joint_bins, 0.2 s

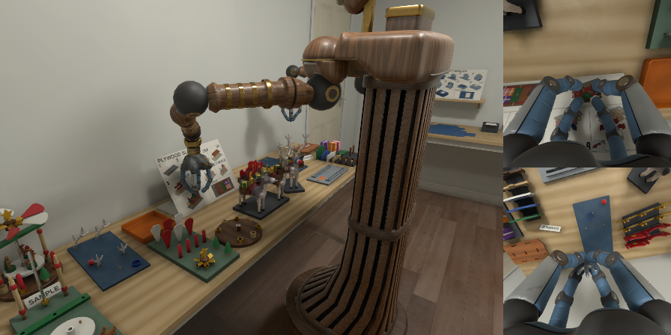R joints 73 93 -89 113 93 -89 7, 599 -418 320, 1 0 -100, 84 55 1, 7, tips 0 -13 179, 13 0 180, 0 13 179, -14 0 179. L joints 60 92 -117 105 86 -64 -4, 628 373 112, -1 0 -100, -65 76 0, 34, tips 0 27 178, 27 0 179, 0 -26 178, -26 0 179. Torso joints 385. Base. Camera -379 1232 711, 58 -73 -35, -79 -61 -2

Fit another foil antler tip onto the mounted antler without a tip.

127 135 140 138 139 121 140 0 128 128 128 128 128 128 128 128 128 128 128 128 128 128 128 128 128 128 128 44 128 128 128 128 128 128 128 128 128 128 128 128 129 128 128 128
